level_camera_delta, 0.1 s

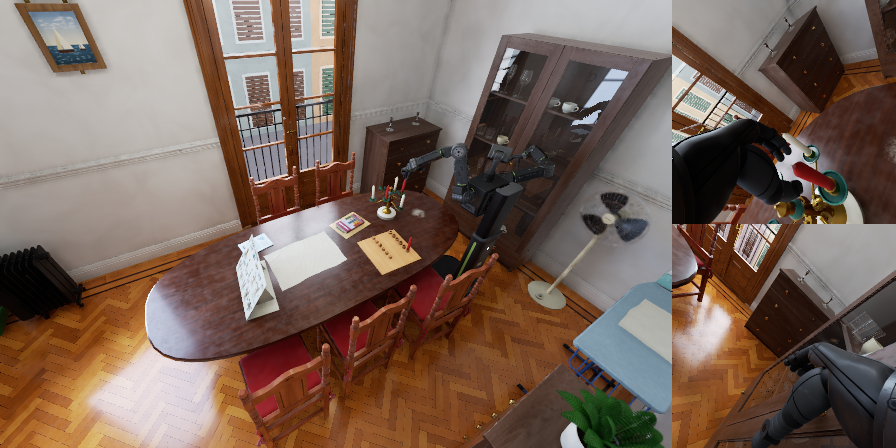R 1539 1155 2127, 0 100 0, -52 0 85, 81, tips 13 -10 103, 18 89 104, 3 90 105, -11 90 102, -24 88 86. L 569 1138 1849, -6 100 0, 13 1 -99, 32, tips 12 -17 104, 20 -61 105, 6 -62 105, -8 -34 55, -18 -33 49. Base. Camera 1497, 2 66 75, 100 -3 0

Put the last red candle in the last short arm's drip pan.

R500500500500500500500 L500494499499500500501t500501500i500500500m500500500r500500501l501500500 B500500500
